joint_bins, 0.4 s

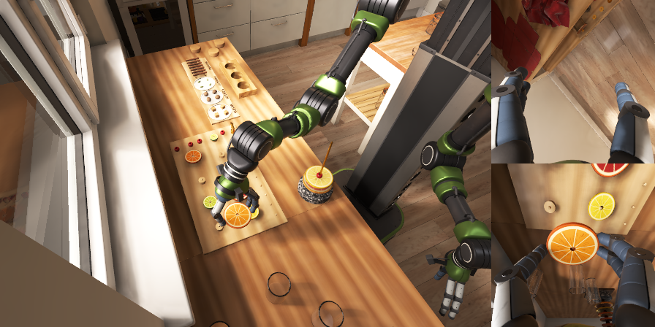R joints -18 47 68 -4 -73 -159, 753 8 959, 1 18 -98, -100 0 -1, 72, tips 0 -47 146, 12 43 147, -12 43 147. L joints 48 -14 115 -10 -112 -15, 289 477 717, 31 34 -89, -76 -47 -45, 126, tips 0 75 145, 12 -74 147, -12 -74 147. Torso joints 555. Base. Camera 916 320 1640, -32 -52 -79, -85 53 0

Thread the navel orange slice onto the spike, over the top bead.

110 129 168 138 87 115 115 128 128 128 128 128 128 128 128 128 128 128 128 128 128 128 255 128 128 128 128 128 128 128 128 128 128 128 128 128
